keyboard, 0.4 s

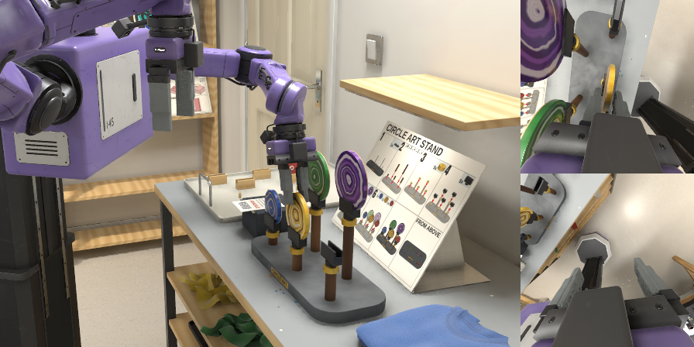R -134 236 1047, 0 100 0, -23 0 -97, 94. L 75 478 1344, 10 96 -25, -93 0 -37, 24. Base. Camera 665, 0 30 95, 100 0 0

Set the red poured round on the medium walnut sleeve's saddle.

L> a9 r37 w58 i1 q8
